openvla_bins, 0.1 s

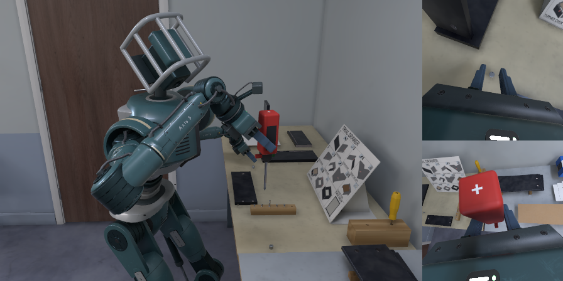R 140 7 957, 69 58 42, 25 36 -90, 42. L 212 90 1894, 63 66 40, 18 37 -91, 30. Base. Camera 829, -1 -93 -36

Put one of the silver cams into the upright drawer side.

128 128 128 128 128 128 74 129 133 130 128 128 128 70 128 128 128
